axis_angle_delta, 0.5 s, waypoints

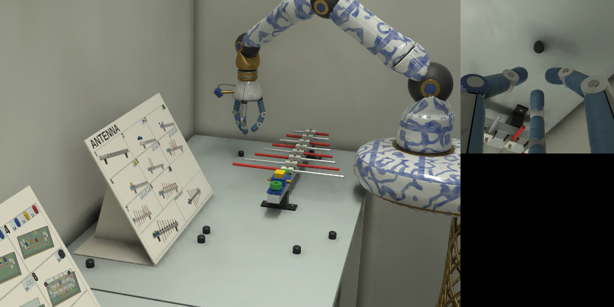R 577 -150 90, -2 1 -100, 0 -100 -1, 24, tips 0 -21 146, 16 10 146, -17 10 146. Base. Camera 80 1830 713, 25 -91 -33, -96 -27 2

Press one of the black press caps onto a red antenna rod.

position: 1.6 0.8 -0.3; rotation: -0.20 -0.98 0.00 1.1; gripper: 2.8; thumb: 0.0 -0.1 0.0; index: 0.2 0.2 0.1; middle: -0.3 0.2 0.1
base: 0.0 0.0 0.0
